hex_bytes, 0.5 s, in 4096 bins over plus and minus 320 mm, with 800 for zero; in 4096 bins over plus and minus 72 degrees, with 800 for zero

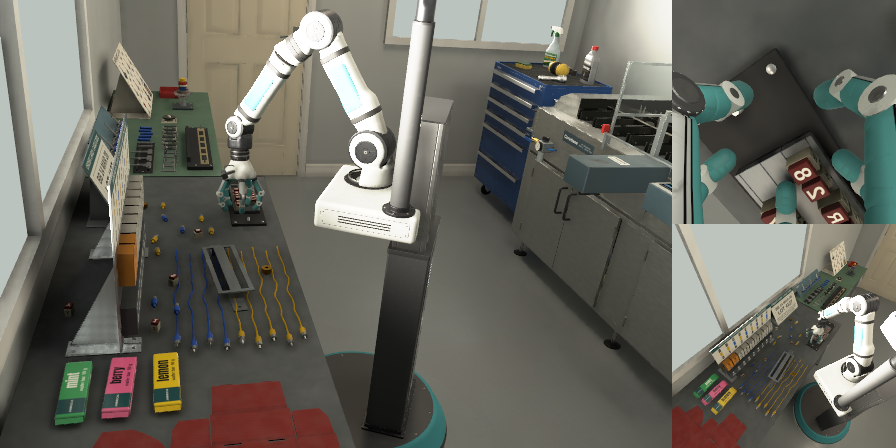R -238 839 1871, 4 98 -17, -25 17 95, 81, tips 0 -48 146, 45 -15 146, 28 39 146, -28 41 146, -46 -15 147. Base. Camera 883, 4 42 90, 100 -8 0

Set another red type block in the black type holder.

81377074A7FD7ED79F30A8007908018697DF80184085C80179887F7F67977DE801800800800
